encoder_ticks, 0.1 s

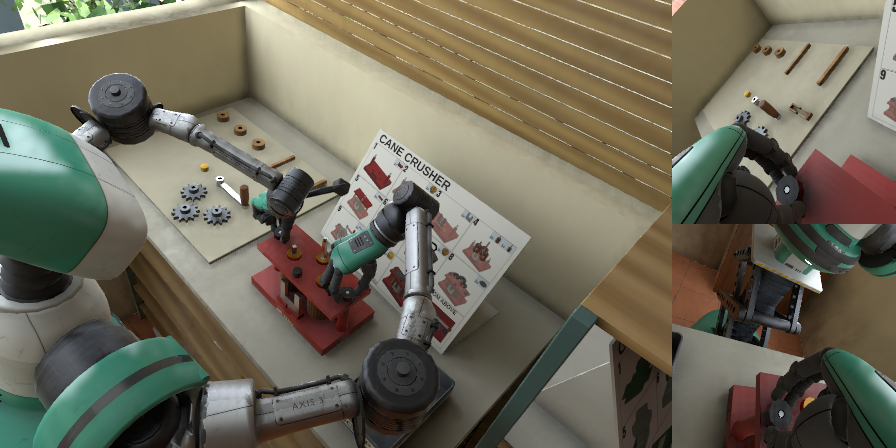R joints 103 40 -85 77 126 -108 -104, 492 -177 138, -1 0 -100, -85 52 1, 25, tips 15 26 125, 24 65 126, 7 66 126, -10 40 66, -22 39 60. L joints 123 11 -106 91 87 -106 138, 513 29 138, 0 0 -100, -45 -89 0, 23, tips 16 -27 125, 24 -65 126, 6 -65 127, -10 -40 66, -22 -39 60. Torso joints 181. Base. Camera 9 -489 846, 59 44 -68, 66 -74 9
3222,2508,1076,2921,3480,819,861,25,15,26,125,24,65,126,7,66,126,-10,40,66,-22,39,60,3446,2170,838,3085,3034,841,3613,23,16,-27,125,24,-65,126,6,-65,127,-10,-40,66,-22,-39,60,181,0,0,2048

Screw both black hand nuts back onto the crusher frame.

3213,2592,1092,3001,3494,948,1047,8,16,35,122,23,64,124,6,63,124,-10,40,63,-20,39,57,3475,2243,830,3203,2956,945,3452,9,16,-36,122,23,-60,124,6,-59,123,-10,-40,64,-21,-39,58,180,0,0,2048
